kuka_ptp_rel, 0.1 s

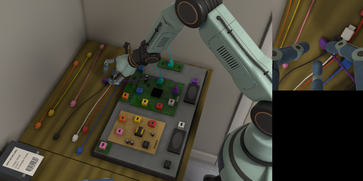R joints 26 47 104 -53 -26 -147, 602 -213 875, 69 2 -73, -73 1 -69, 31, tips 0 -24 147, 20 12 146, -20 11 146. Torso joints 306. Base. Camera 187 667 1907, 21 -61 -76, -95 -33 0

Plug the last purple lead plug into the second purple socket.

PTP_REL {A1 -0.06, A2 0.43, A3 -0.06, A4 0.84, A5 -0.33, A6 -1.36}
GRIP(31.6)
